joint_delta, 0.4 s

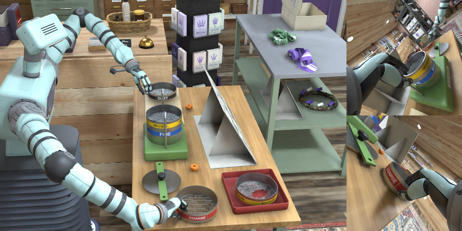R joints 73 82 -101 72 25 44 42, 583 -424 806, 40 31 -86, 68 53 50, 0, tips 13 34 104, 17 46 104, 3 45 106. L joints -47 133 53 120 -5 3 112, 481 142 985, 25 -35 -90, -56 71 -43, 19, tips 12 -23 104, 18 -55 105, 4 -55 105. Torso joints 168. Base. Camera 487 -1530 1847, 6 86 -51, 100 -7 -1

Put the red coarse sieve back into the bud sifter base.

R506506499505497498506500t501513495i500495498m501492497 L502500498500500500501501t500500500i500500500m500500500 B500500500
